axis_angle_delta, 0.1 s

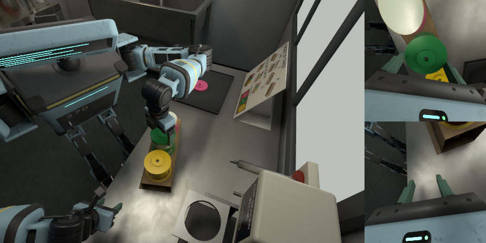R 507 -144 73, -31 49 -82, 84 54 0, 55. L 448 133 161, 1 0 -100, 100 0 1, 96. Base. Camera 801 -117 751, -45 46 -77, 69 73 3

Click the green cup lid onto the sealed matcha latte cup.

right position: 0.0 0.0 0.0
left position: 0.0 0.0 -0.2; rotation: 0.53 0.45 -0.72 0.1; gripper: 8.7
base: 0.0 0.0 0.0
